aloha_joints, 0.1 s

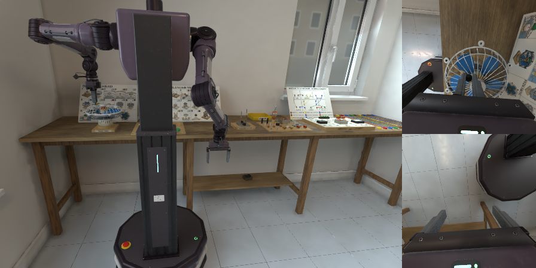R joints -44 -7 28 99 -24 -53 -5, 118 -336 642, 0 0 -100, 0 100 0, 110. L joints 106 77 -119 104 -75 0 26, 413 409 950, 0 -1 -100, 100 0 0, 14. Torso joints 792. Base. Camera -990 -48 1184, 94 -15 -31, -15 -99 3
[1.845, 1.341, -2.084, 1.815, -1.314, 0.008, 0.455, 0.12, -0.776, -0.129, 0.488, 1.726, -0.426, -0.931, -0.093, 1.00, 0.792, 0.000, 0.000, 0.000]

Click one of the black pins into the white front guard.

[1.878, 1.333, -2.128, 1.646, -1.304, 0.052, 0.297, 0.00, -0.778, -0.132, 0.491, 1.732, -0.431, -0.934, -0.091, 1.00, 0.790, 0.000, 0.000, 0.000]
